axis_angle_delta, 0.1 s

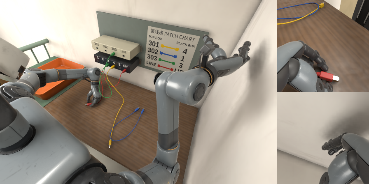R 564 -267 582, 89 37 26, 40 -91 -12, 96, tips 17 -13 122, 29 106 123, 6 107 125, -18 107 121. L 418 350 15, -53 23 -81, 9 97 22, 14, tips 17 -25 124, 25 -67 125, 6 -44 75, -13 -40 66. Base. Camera 81 -277 733, 61 40 -68, 58 -81 5

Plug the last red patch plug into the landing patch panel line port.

right position: 0.0 0.0 0.0; thumb: 0.0 0.0 0.0
left position: 0.4 -0.5 0.0; rotation: -0.05 -0.99 -0.13 0.1; gripper: 0.7; thumb: 0.0 -0.5 0.0; index: 0.0 0.4 0.1; middle: 0.0 0.0 0.0; ring: 0.0 0.0 0.0
base: 0.0 0.0 0.0
